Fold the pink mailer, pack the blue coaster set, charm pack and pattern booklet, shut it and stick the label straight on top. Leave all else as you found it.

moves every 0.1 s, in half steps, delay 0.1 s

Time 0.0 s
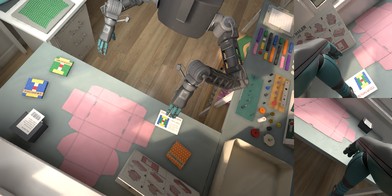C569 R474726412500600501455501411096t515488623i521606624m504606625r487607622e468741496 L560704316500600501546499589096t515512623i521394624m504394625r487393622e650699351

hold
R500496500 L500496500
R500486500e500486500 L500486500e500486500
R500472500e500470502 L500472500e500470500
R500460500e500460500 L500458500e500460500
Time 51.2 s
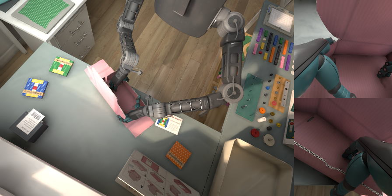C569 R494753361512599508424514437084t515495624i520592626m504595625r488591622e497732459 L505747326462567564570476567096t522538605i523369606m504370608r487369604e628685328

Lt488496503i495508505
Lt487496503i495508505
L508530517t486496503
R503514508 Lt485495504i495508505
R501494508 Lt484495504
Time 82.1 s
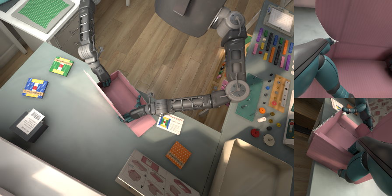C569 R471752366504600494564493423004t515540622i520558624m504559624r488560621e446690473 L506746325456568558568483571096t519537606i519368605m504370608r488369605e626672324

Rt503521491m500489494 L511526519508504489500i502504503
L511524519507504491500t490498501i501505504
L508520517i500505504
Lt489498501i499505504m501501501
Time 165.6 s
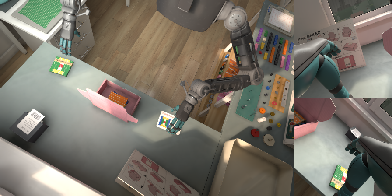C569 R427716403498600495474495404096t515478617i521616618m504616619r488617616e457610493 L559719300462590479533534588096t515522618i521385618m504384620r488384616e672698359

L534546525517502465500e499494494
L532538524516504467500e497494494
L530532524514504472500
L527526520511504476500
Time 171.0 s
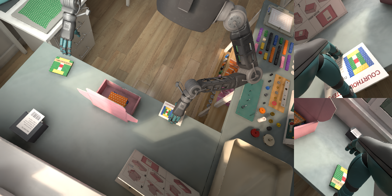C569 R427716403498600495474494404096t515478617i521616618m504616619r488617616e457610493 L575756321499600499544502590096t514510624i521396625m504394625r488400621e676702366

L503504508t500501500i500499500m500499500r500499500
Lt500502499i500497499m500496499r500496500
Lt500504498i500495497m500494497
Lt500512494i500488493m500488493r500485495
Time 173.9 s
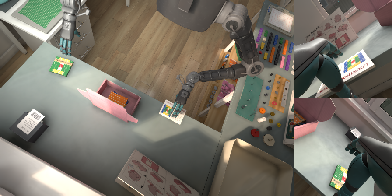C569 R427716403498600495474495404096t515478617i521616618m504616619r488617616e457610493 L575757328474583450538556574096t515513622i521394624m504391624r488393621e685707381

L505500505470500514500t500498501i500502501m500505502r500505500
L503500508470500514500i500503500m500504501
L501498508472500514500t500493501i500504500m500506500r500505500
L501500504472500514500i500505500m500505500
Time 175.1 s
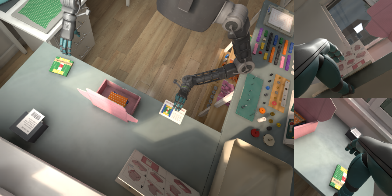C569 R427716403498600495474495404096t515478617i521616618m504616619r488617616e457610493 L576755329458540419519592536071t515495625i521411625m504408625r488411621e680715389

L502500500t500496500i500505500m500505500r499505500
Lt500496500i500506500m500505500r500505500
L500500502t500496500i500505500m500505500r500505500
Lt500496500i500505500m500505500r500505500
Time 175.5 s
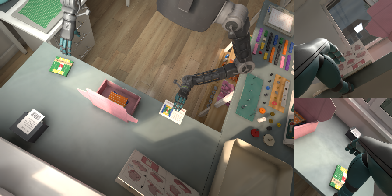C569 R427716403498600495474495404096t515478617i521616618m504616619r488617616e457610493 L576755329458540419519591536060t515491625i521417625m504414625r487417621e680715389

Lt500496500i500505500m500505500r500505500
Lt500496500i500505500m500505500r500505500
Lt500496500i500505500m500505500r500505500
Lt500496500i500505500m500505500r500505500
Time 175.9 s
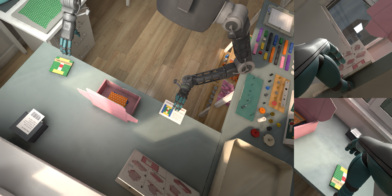C569 R427716403498600495474495404096t515478617i521616618m504616619r488617616e457610493 L576755329458540419519591536049t515486625i521423625m504421625r487424621e680715390

L500498502t500496500i500505500m500505500r500505500
Lt500496500i500505500m500505500r500505500
L502498500t500496500i500505500m500505500r500505500
L502498500t500495500i500505500m500505500r500505500
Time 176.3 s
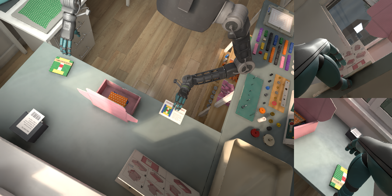C569 R427716403498600495474495404096t515478617i521616618m504616619r488617616e457610493 L576755329458540419519591536038t515481625i521430625m504427625r487430621e681715390

L500498502t500495500i500505500m500505500r500505500
L500496502t500495500i500505500m500505500r500505500
Lt500494500i500505500m500505500r500505500
L502498500t500494500i500505500m500505500r500505500
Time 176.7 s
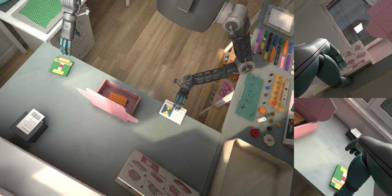C569 R427716403498600495474495404096t515478617i521616618m504616619r488617616e457610493 L576754329458540419519591536027t515476625i521436625m504434625r487437621e681715390

L500496502t500494500i500505500m500505500r500505500
Lt499493500i500505500m500505500r500505500
L500496500t500493499i500505500m500505500r500505500
Lt500492499i500505500m500505500r500505500
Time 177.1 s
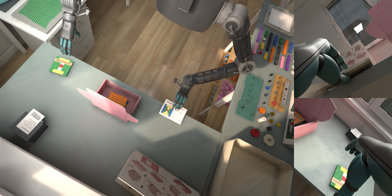C569 R427716403498600495474495404096t515478617i521616618m504616619r488617616e457610493 L576753330458541419519591536015t515471625i521442626m504440625r487443622e681715390

L502496500t500492499i500506500m500505500r500505500
Li500505500m500505500r500504500
L500496500t500499500m500505500
L500496502t500494498i500504498m500501499r500504500
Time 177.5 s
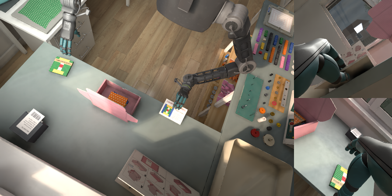C569 R427716403498600495474494404096t515478617i521616618m504616619r488617616e457610493 L577753330458540419519591536004t515465625i521447626m504446626r487448622e682714390

L500496502t501485495i500508496m500502498
L500496502t502478491i499510495m500503497r501503498
L500496502t502479492r501505498
L500496502i499512496r501504498
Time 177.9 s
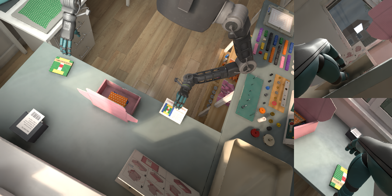C569 R427716403498600495474495404096t515478617i521616618m504616619r488617616e457610493 L577752330458540419519591536000t515463624i521448625m504448624r487449622e682714390

L502496502t502481493
L502494500i499512495
L500494500
hold
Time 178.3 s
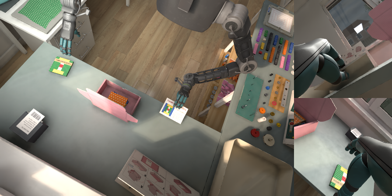C569 R427716403498600495474495404096t515478617i521616618m504616619r488617616e457610493 L577750330458540419519591536000t515464624i521449626m504448624r487450622e683713390

hold
L500452500502500500500
L498404502504500497500
L488390504504500497500e525464480
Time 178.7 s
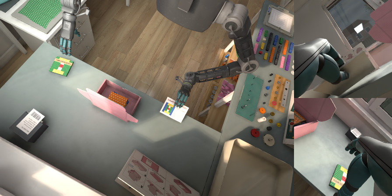C569 R427715403498600495474495404096t515478617i521616618m504616619r488617616e457610493 L577743331458541419519591537000t516463624i520447626m504448624r488451622e684712389

L471398508504502497500t501482493i500514494
L442414516504502499500
L420434523504500499500
L407448527502500498500
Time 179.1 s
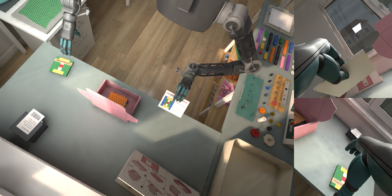C569 R427716403498600495474495404096t515478617i521616618m504616619r488617616e457610493 L568723333458545421521589540000t516463624i522448626m504448624r488451622e686709386

L401460526504500497500e408568503
L396474523e395564501
L392486521504502499500e389556504
L389494518504502497500e387544504
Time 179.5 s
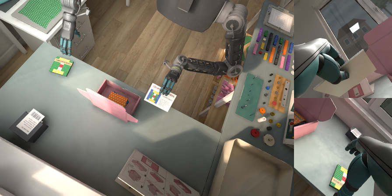C569 R427716403498600495474495404096t515478617i521616618m504616619r488617616e457610493 L546716339459547422522588542000t516463624i522448626m504448624r488451622e666724388

L391498511504502497500e385532502
L390500508506502499500e387522502
L390500506506502499500e387514502
L389500504504502497500e389504500
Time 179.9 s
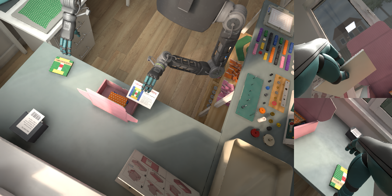C569 R427716403498600495474495404096t515478617i521616618m504616619r488617616e457610493 L521715342459551424524586545000t516463624i522448626m504448624r488451622e641731388

L391500497504502497500e393494499
L392506491504502497500e395484499
L397512488506502497500e405480499
L426522488e433482495
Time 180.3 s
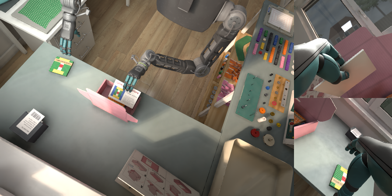C569 R427716403498600495474495404096t515478617i521616618m504616619r488617616e457610493 L497716341459553426526585546000t516463624i522448626m504448624r488451622e616730389

L458526490504502499500e466484487
L485520492e488490486
Lt499482493i497514494m501502500r501504498
hold
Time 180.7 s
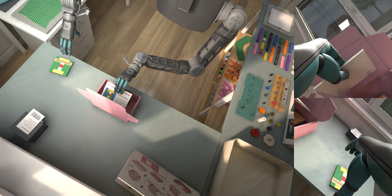C569 R427716403498600495474495404096t515478617i521616618m504616619r488617616e457610493 L489720339459555427527583548000t516463624i522448626m504448624r488451622e606727387

hold
hold
Li502515494r500502499
L500502500
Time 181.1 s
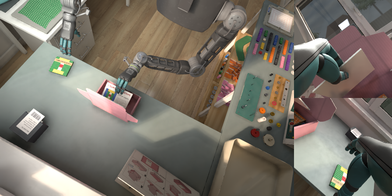C569 R427716403498600495474495404096t515478617i521616618m504616619r488617616e457610493 L489720339459555427527583548000t515462624i518447626m505448624r488452621e607727387

hold
hold
L502500498
hold
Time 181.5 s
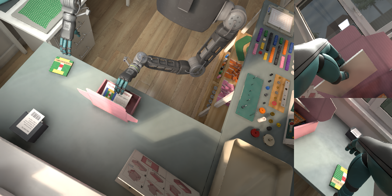C569 R427716403498600495474495404096t515478617i521616618m504616619r488617616e457610493 L489720339459555427527583548000t515463624i522448626m505448625r487450622e607727387

hold
L497526496
L493552491
L493556491
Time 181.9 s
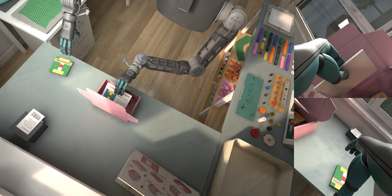C569 R427716403498600495474494404096t515478617i521616618m504616619r488617616e457610493 L489724338459555427527583548000t515463624i522448626m505448625r487450622e607727387

L495546493502500500500t500487496i498511496e496494488
L497530496511500494500t500495499i499504499m500501500r500501500e498494488
L501516496522500487500t500501500i500499500m500499500r500499500e496494488
L500510500526500484500t500503500i501495501m500496500r500496500e494492485
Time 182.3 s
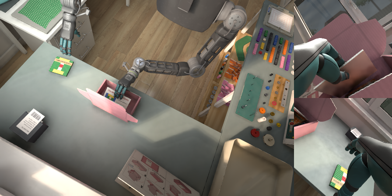C569 R427716403498600495474495404096t515478617i521616618m504616619r488617616e457610493 L488733337461561431530580553001t516464624i522447626m505448625r487450622e606726385

L500510500526500484500t500504500i501494500m500494500r500493501e492492487
L500510500528500486500t500516499i500481499m500485500r500479500e490490485
L500510502528500486500t500517500i499484500r500483500e489484477
L500508500526500486500t499514499i499487499m499487500r501490499e488480471
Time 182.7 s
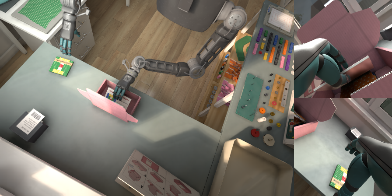C569 R427716403498600495474495404096t515478617i521616618m504616619r488617616e457610493 L488736338469577445538563568024t516475624i523435626m505437625r487435622e605725382

L500510498526500484500t499507500r500494499e486478470
L498510498526500484500t500501500i499499499e483476468
L498510500526500486500t500498501i499500500r500497500e483472468
L498510500528500486500t500497500e484470470
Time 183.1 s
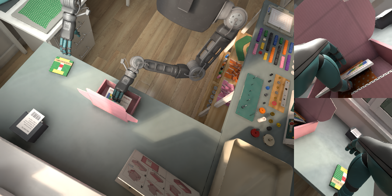C569 R427716403498600495474494404096t515478617i521616618m504616619r488617616e457610493 L488739338478590461544545578042t515484624i521427625m504427625r487427621e602720376

L500512498528500486500e482470470
L500512498526500484500e482470472
L500510500526500484500e482468472
L501506508524502486500e486470474
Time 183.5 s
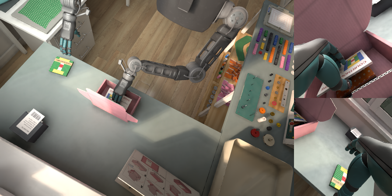C569 R427716403498600495474495404096t515478617i521616618m504616619r488617616e457610493 L489742339489597480548523585040t515482624i521427625m504427625r488426622e598713370

L504500512523500489500e490472475
L505486507521500489500t500498500e488466473
L503474504519500489500e486464476
L500480500511500494500t500498500e490476485
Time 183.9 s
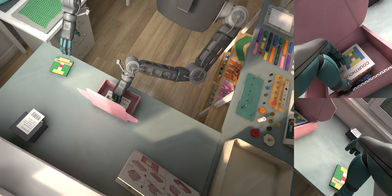C569 R427716403498600495474495404096t515478617i521616618m504616619r488617616e457610493 L490741341498600496549504587039t515481624i521427625m504427625r488426622e595707364

Le495490495
hold
hold
L514460498498504502500
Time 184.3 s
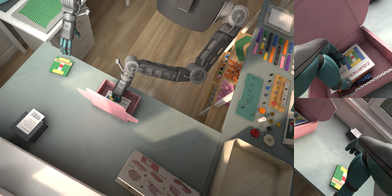C569 R427716403498600495474495404096t515478617i521616618m504616619r488617616e457610493 L490739341500600499549501587038t515480624i521427625m504427625r488426622e594703362

L532422496494510503500
L557422486491512505500
L576444479493512505500
L590462477492512503500e592504465
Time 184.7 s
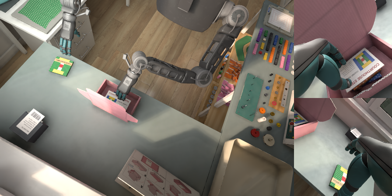C569 R427716403498600495474494404096t515478617i521616618m504616619r488617616e457610493 L499725339496600495555506583038t515480624i521427625m504427625r488426622e601703357

L593472473492510503500e598502468
L595482470493510505500e604502477
L595488470495510505500t500497500i500503500m500502500r500503500
L596494464498508500500t500495499m500501500
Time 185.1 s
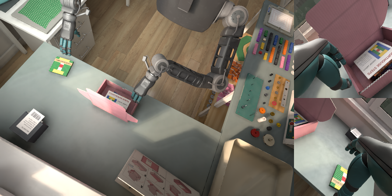C569 R427716403498600495474494404096t515478617i521616618m504616619r488617616e457610493 L519720333492599490561513578038t515480624i521427625m504427625r488426622e622704351

L595498454t500497500m500502500
L594498452502500498500t500494499i500504499
L595500454504500497500t500502501i500501500m500499501e595476503
L595500456504500497500t500495499i500503499m500501500e594468505
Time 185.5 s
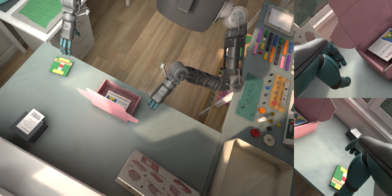C569 R427716403498600495474494404096t515478617i521616618m504616619r488617616e457610493 L539719324492599490563513577029t515474624i521431625m504429625r488429622e644702350

L597500456501500496500t500502500i500498500m500501500
L597500456501500496500t500502500m500501500
L597500458504500497500
L597498460504500497500
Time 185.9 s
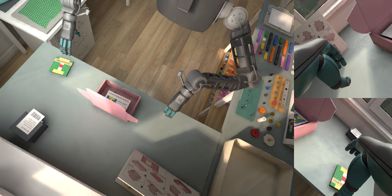C569 R427716403498600495474494404096t515478617i521616618m504616619r488617616e457610493 L561719314494599492563510577031t515476624i521430625m504430625r488429622e665695352

L598494462
L598490468504500497500
L601488472
L601486474502500498500
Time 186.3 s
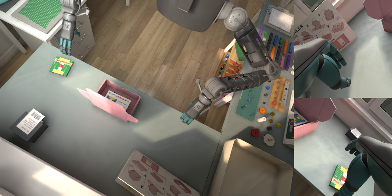C569 R427716403498600495474494404096t515478617i521616618m504616619r488617616e457610493 L582718306495600494563507577032t515477624i521430625m504430625r488429622e683683359

L594486477502502498500
L559490486
hold
hold
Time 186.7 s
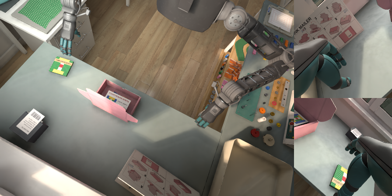C569 R427716403498600495474494404096t515478617i521616618m504616619r488617616e457610493 L599715302496600495564506577032t515477624i521430625m504430625r488429622e696667367

L498500500
B501500499
B508500489
B519500472
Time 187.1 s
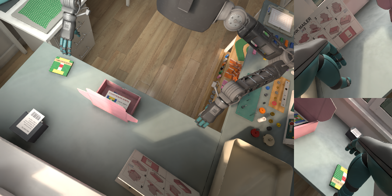C569 R427716403498600495474495404096t515478617i521616618m504616619r488617616e457610493 L598715302496600495564506576032t515477624i521430625m504430625r488429622e696667366

B530500455
B536502447
B535503449
B527503460
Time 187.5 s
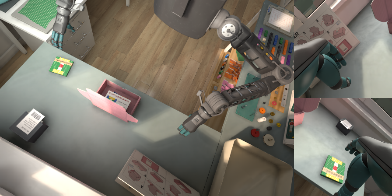C569 R416715413497600495461494408096t515478617i521616618m504616619r488617616e457610497 L571715289496600496574506567032t515477624i521430625m504430625r488429622e680667343

B514502478
hold
hold
hold
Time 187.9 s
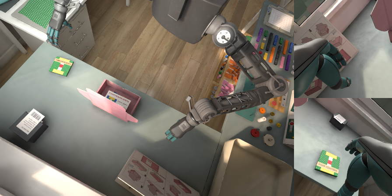C569 R412716417497600495456494411096t515478617i521616618m504616619r488617616e458610500 L560715285496600496578506563032t515477624i521430625m504430625r488429622e668667329

hold
hold
hold
hold
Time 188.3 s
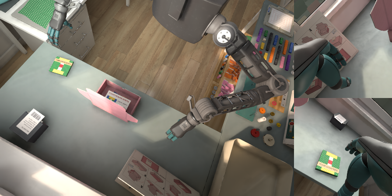C569 R412716417497600495456495410096t515478617i521616618m504616619r488617616e458610500 L560715285495600496578506563032t515477624i521430625m504430625r488429622e669667329

R500498498498500500500
R501496492494500499500
R500492484488502500500
R499486476482502501500
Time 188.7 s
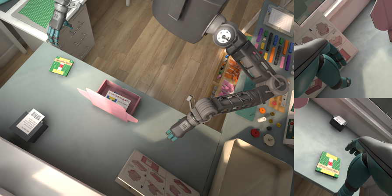C569 R412715416498600492456492411096t515478617i521616618m504616619r488617616e458611501 L560715285495600496578506563032t515477624i521430625m504430625r488429622e669667329

R499480468478502499500
R499476462472504500500
R494468458468508501500
R492464455465510499500e492546527
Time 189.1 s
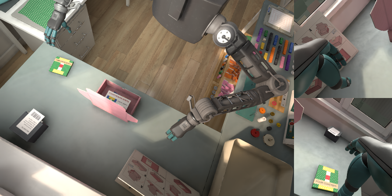C569 R411710408497596474453475415096t515478617i521616618m504616619r488617616e457617506 L560715285495600496578506563032t515477624i521430625m504430625r488429622e669667329

R489460451462512499500e489562534
R487456449460514502500e489570534
R485456452462518499500e487576524
R483458452465520497500e487580520
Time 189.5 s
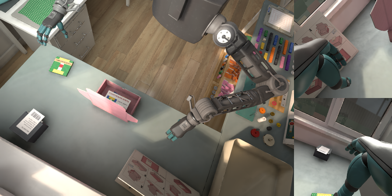C569 R409701396493586449445454430096t515478617i521616618m504616619r488617616e455628512 L560715285495600496578506563032t515477624i521430625m504430625r488429622e669667329

R485460452467522495500e483586508
R491466451473522492500e482590499
R499474448478520489500e480592489
R508482444484516484500e481590477
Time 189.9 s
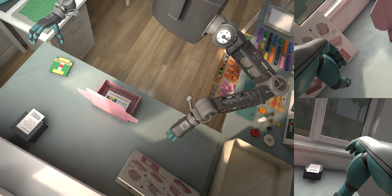C569 R406692385487573433433444452096t515478617i521616618m504616619r488617616e452646514 L560715285495600496578506563032t515477624i521430625m504430625r488429622e669667329

R518488443492512483500e479582467
R522494444504508487500e480572456
R524498452515502494500e483566454
R521506465524498501500
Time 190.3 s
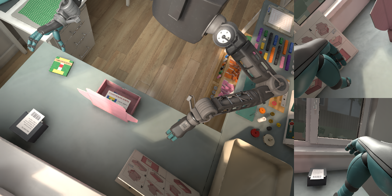C569 R410690372489573432424450459096t515478617i521616618m504616619r488617616e447664507 L560715285495600496578506563032t515477624i521430625m504430625r488429622e669667329

R521510475529494506500
R520508481533490507500e488528459
R522510487535486507500e490528461
R529510490533482507500e493524463
